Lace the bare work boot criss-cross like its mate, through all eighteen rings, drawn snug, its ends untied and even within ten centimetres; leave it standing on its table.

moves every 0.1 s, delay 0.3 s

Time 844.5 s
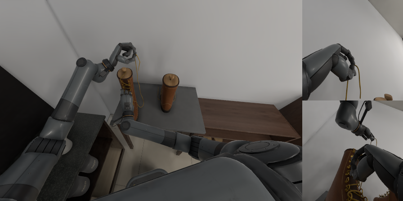C549 R459617363479529593511406532000t516541607i524551609m506544569r487541562e553619281 L481559377596518521496583445000t517461608i524450608m506456565r487458558e410595274

R503491492505496498500t501499499i500501499
R506485487508494497500t501494500i501506500m500500503r500500502
R508478484511491495500t501490501i501510501m500500505r500499505e528493508
R511475484513489494500t500490501i501509501m500500505e535489511
R514474485514489494500t500494500e537486511 L500499500
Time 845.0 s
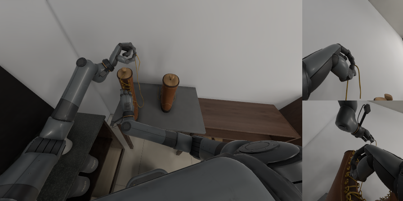C549 R459615361477527594509405529000t516541607i524552608m506544569r487541562e555619282 L481559377596518521496583445000t517461608i524450608m506456565r487458558e410595274

R517473487513488493500t500498500 L500492500
R519473489513488493500 L500482500
R522473491512488492500i500499500 L501468500
R523473492512488491500t501501500 L501456499
R523472492511488491500 L501449498e485469511
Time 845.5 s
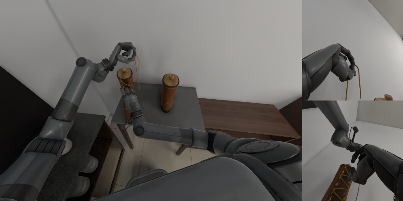C549 R465602353461509591494400508005t516531607i525562609m506544574r487540567e574613286 L481558377596518521496583445000t517461608i524450608m506456565r487458558e409594274

R523472492510488490500t501501500i500499500 L502447497e484465510
R522472492510488489500t500501500 L505446495e486463509
R522473492509488489500 L508447492
R523472492509488488500 L510447490
R522472493508488487500 L511448489
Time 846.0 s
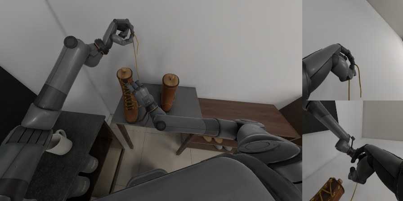C549 R476586348441500581477404484004t517532607i525561609m506544575r487540567e596595290 L482534377596518521496583445000t517461608i524450608m506456565r487458558e403580279

R521473495507489486500 L512448489
R520475498506489486500 L512448489e492449501
R518478506506490486500 L511449489500499500500e495447499
R515482515505491485500 L509452490e498454496
R513486523504491485500 L508461492e502464498
